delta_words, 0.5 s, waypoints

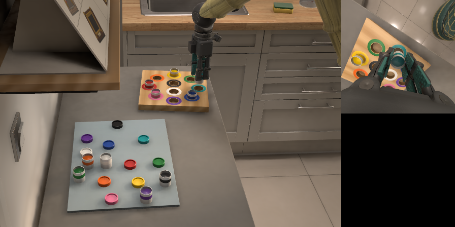R 139 880 1564, 0 100 0, 32 0 -95, 31. Camera 1833, 2 56 83, 100 -3 0

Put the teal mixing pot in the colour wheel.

R down 22 close 31
